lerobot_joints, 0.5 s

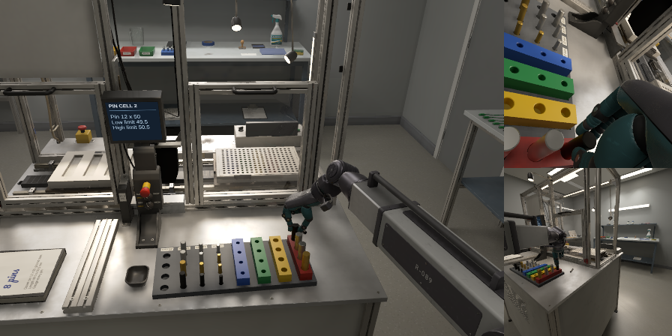R joints 54 88 104 29 -65 -55, 505 -470 981, 0 0 -100, 99 -11 0, 12, tips 15 33 122, 23 60 122, 6 61 123, -8 29 64, -17 31 56. Torso joints 697. Base. Camera 345 495 1718, 26 -83 -49, -95 -31 2
{"j1.pos": 53.9, "j2.pos": 88.4, "j3.pos": 103.7, "j4.pos": 29.3, "j5.pos": -64.5, "j6.pos": -54.9, "grip.pos": 13, "thumb_x.pos": 14.9, "thumb_y.pos": 33.5, "thumb_z.pos": 121.6, "index_x.pos": 23.3, "index_y.pos": 60.4, "index_z.pos": 122.4, "middle_x.pos": 5.9, "middle_y.pos": 61.2, "middle_z.pos": 122.8, "ring_x.pos": -7.8, "ring_y.pos": 29.0, "ring_z.pos": 64.0, "little_x.pos": -17.2, "little_y.pos": 30.9, "little_z.pos": 56.3, "t1.pos": 697.3, "forward.pos": 0.0, "left.pos": 0.0, "turn_left.pos": 0.0}

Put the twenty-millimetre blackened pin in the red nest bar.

{"j1.pos": 53.9, "j2.pos": 88.5, "j3.pos": 103.9, "j4.pos": 29.3, "j5.pos": -64.6, "j6.pos": -54.8, "grip.pos": 15, "thumb_x.pos": 15.4, "thumb_y.pos": 32.9, "thumb_z.pos": 121.7, "index_x.pos": 23.3, "index_y.pos": 61.4, "index_z.pos": 122.5, "middle_x.pos": 5.9, "middle_y.pos": 62.2, "middle_z.pos": 122.8, "ring_x.pos": -8.0, "ring_y.pos": 29.2, "ring_z.pos": 63.3, "little_x.pos": -16.4, "little_y.pos": 30.9, "little_z.pos": 57.7, "t1.pos": 697.3, "forward.pos": 0.1, "left.pos": 0.0, "turn_left.pos": 0.0}
